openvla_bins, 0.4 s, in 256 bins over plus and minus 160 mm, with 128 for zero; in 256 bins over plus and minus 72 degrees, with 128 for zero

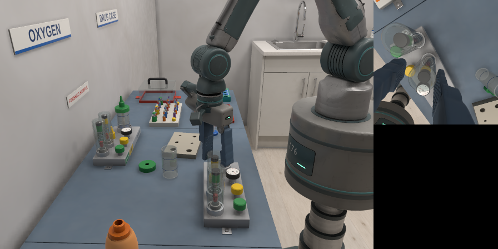R 60 82 815, 2 92 39, -67 -28 69, 52. Base. Camera 549, -2 -92 -40

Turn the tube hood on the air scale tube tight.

120 131 121 127 72 104 148 128 128 128
